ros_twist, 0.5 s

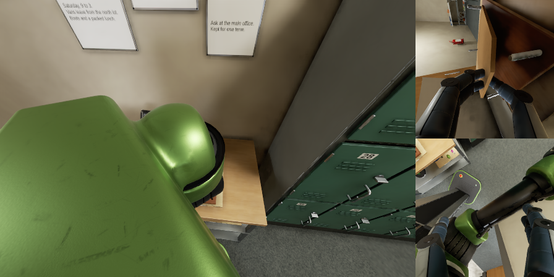R 235 -244 1355, 1 0 -100, 60 -80 1, 126, tips 0 -75 146, 12 74 147, -12 74 147. L -169 848 886, -92 1 -39, 38 -16 -91, 1, tips 0 11 145, 12 -7 146, -12 -7 146. Base. Head 66 46. Camera 65 76 1555, 28 63 -72, 91 -41 0

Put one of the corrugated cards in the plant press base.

right_twist: {linear: {x: 0.000, y: 0.000, z: 0.000}, angular: {x: 0.00, y: 0.00, z: 0.00}}
right_gripper: {position: 0.126}
right_thumb: {thumb_x: 0.000, thumb_y: 0.000, thumb_z: 0.000}
right_index: {index_x: 0.000, index_y: 0.000, index_z: 0.000}
right_middle: {middle_x: 0.000, middle_y: 0.000, middle_z: 0.000}
left_twist: {linear: {x: 0.009, y: -0.006, z: -0.052}, angular: {x: 0.12, y: -0.14, z: 0.04}}
left_gripper: {position: 0.000}
left_thumb: {thumb_x: 0.000, thumb_y: 0.000, thumb_z: 0.000}
left_index: {index_x: 0.000, index_y: 0.000, index_z: 0.000}
left_middle: {middle_x: 0.000, middle_y: -0.001, middle_z: 0.003}
cmd_vel: {linear: {x: 0.000, y: 0.000}, angular: {z: 0.000}}
head: {pan: 0.00, tilt: 0.00}
